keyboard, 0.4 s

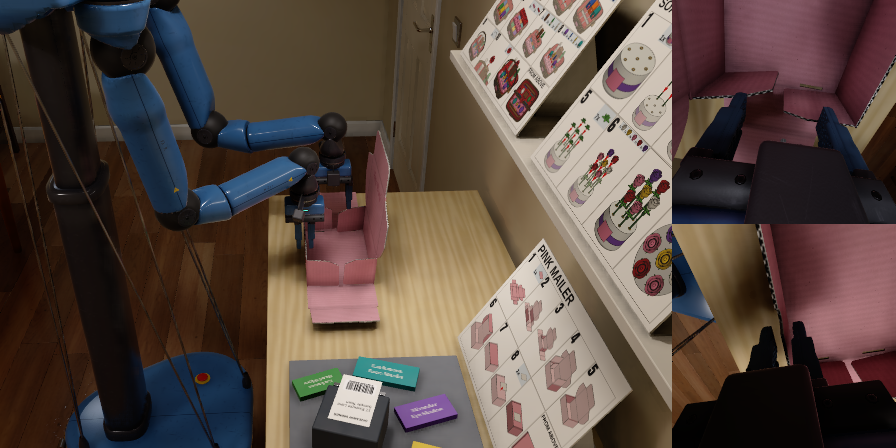R -65 979 1450, 0 100 0, 100 0 8, 19. L 4 958 1604, 1 100 0, -100 1 -7, 74. Base. Camera 1049, 1 54 84, 100 -1 0

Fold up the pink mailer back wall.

R> r9 s1 z7 L> f1
